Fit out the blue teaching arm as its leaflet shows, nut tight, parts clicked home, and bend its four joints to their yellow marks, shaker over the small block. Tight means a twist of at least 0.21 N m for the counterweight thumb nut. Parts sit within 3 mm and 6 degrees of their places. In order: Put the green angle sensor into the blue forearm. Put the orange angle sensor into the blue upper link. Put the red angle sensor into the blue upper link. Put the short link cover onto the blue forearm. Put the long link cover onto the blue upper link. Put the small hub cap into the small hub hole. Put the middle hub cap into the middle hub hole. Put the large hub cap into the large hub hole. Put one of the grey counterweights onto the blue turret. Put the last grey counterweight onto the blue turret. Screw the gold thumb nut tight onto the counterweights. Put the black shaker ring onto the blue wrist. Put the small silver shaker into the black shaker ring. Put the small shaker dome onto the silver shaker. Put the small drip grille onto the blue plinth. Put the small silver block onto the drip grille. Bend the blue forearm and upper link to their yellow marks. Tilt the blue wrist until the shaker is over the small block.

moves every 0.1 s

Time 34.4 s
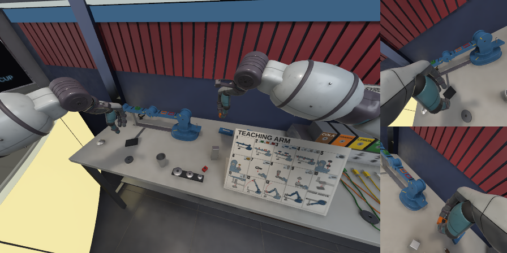C538 R534584382499600498494502600015t522538653i529573655m506574654e634550298 L411600371500600498495498400030t521468653i530417655m505417655e334563260 E503539

R452508530501505500500e454503540
R452510530501505500500e453504537
R452512531501505500500e451504534
R452513531501505500500e450504531
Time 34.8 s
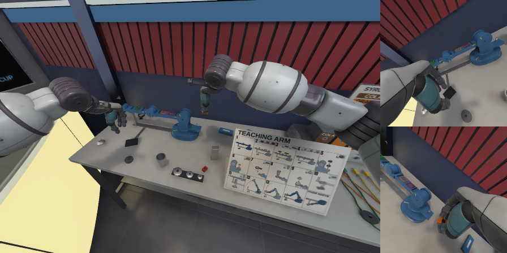C538 R514588394499600498502502600015t522538653i530573655m506574655e615551313 L410600371500600498495498400030t521468653i530417655m505417655e334563260 E503539

R452514531501505500500e449505529
R452515530501505500500e448505526
R452515530501505500500e446504523
R453514530501505500500e445503520
